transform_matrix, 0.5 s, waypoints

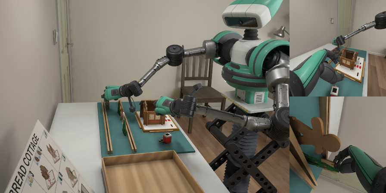R 690 -234 900, 8 -88 -46, 100 10 0, 0, tips 15 41 125, 24 55 126, 6 56 125, -9 40 61, -21 39 55. L 467 140 967, -26 -65 -72, -71 63 -31, 42, tips 15 -18 124, 24 -76 125, 7 -76 125, -10 -40 66, -22 -39 59. Base. Camera 788 1154 1387, -20 -93 -32, -98 20 5
right matrix: -0.048 0.995 0.084 0.690 0.460 0.097 -0.883 -0.234 -0.887 -0.003 -0.462 0.900; gripper: 0.000; thumb: 0.015 0.041 0.125; index: 0.024 0.055 0.126; middle: 0.006 0.056 0.125; ring: -0.009 0.040 0.061; little: -0.021 0.039 0.055
left matrix: -0.650 -0.714 -0.258 0.467 -0.431 0.627 -0.649 0.140 0.625 -0.311 -0.716 0.967; gripper: 0.042; thumb: 0.015 -0.018 0.124; index: 0.024 -0.076 0.125; middle: 0.007 -0.076 0.125; ring: -0.010 -0.040 0.066; little: -0.022 -0.039 0.059
base: 0.000 0.000 0.000

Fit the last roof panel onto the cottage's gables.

right matrix: -0.048 0.995 0.084 0.691 0.460 0.096 -0.883 -0.233 -0.887 -0.003 -0.462 0.930; thumb: 0.016 0.053 0.121; index: 0.023 0.050 0.124; middle: 0.006 0.050 0.123; ring: -0.010 0.041 0.057; little: -0.021 0.040 0.052
left matrix: -0.651 -0.714 -0.258 0.467 -0.431 0.627 -0.649 0.140 0.625 -0.311 -0.716 0.967; little: -0.021 -0.040 0.059
